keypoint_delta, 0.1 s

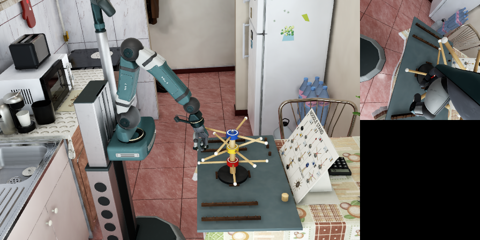R 17 990 1417, -13 83 -55, 57 52 64, 11, tips 17 28 106, 17 66 107, 7 44 74. Base. Camera 1192, -4 50 87, 100 8 0

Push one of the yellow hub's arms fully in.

R516460456456506531474507523t500499500i500500500m500500500 B500500500
